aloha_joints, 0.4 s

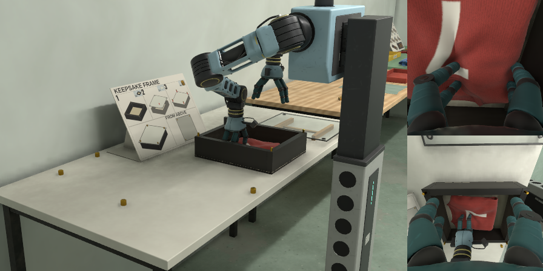R joints 80 65 -98 138 76 -77 -106, 321 -173 1001, 0 9 -100, -100 0 0, 112, tips 19 -66 131, 19 66 131, -19 66 131, -19 -66 131. L joints 65 18 -108 93 63 -67 -4, 365 20 828, 0 -1 -100, -3 100 -1, 83, tips 19 66 131, 19 -33 131, -19 -33 131, -19 67 131. Torso joints 812. Base. Camera -575 1591 1446, 54 -79 -30, -82 -57 0
[1.139, 0.308, -1.893, 1.616, 1.097, -1.163, -0.062, 0.74, 0.019, 0.066, 0.131, 0.019, -0.033, 0.131, -0.019, -0.033, 0.131, -0.019, 0.067, 0.131, 1.395, 1.130, -1.706, 2.400, 1.321, -1.346, -1.851, 1.00, 0.019, -0.066, 0.131, 0.019, 0.066, 0.131, -0.019, 0.066, 0.131, -0.019, -0.066, 0.131, 0.812, 0.000, 0.000, 0.000]

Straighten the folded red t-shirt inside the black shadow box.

[1.139, 0.311, -1.892, 1.620, 1.096, -1.162, -0.061, 0.71, 0.019, 0.061, 0.131, 0.019, -0.033, 0.131, -0.019, -0.033, 0.131, -0.019, 0.064, 0.131, 1.396, 1.130, -1.706, 2.400, 1.322, -1.346, -1.851, 1.00, 0.019, -0.066, 0.131, 0.019, 0.066, 0.131, -0.019, 0.066, 0.131, -0.019, -0.066, 0.131, 0.812, 0.000, 0.000, 0.000]
